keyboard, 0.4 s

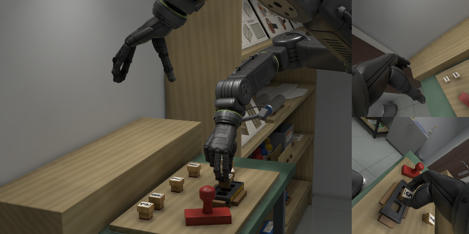R 103 430 1162, -1 100 0, -41 0 -91, 20, tips 12 21 104, 20 53 106, 5 55 105, -9 35 47, -18 36 43. L -61 167 999, 0 100 0, 97 0 -25, 81, tips 13 10 103, 18 -89 104, 3 -90 105, -11 -90 102, -24 -88 86. Base. Camera 506, -1 24 97, 100 3 0

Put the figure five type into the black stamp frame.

R> k1 e1 l2 x15
